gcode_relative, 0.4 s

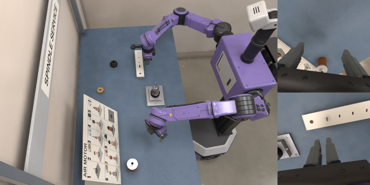R 511 -250 103, 0 1 -100, -12 -99 -1, 16. L 570 246 194, 1 0 -100, -52 85 0, 94. Base. Camera 722 618 1354, -8 -46 -88, -98 18 0

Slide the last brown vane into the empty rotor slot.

T1 G91 G1 X21.9 Y-14.1 Z-29.9 A-0.4 B0.2 C0.5 S15.7
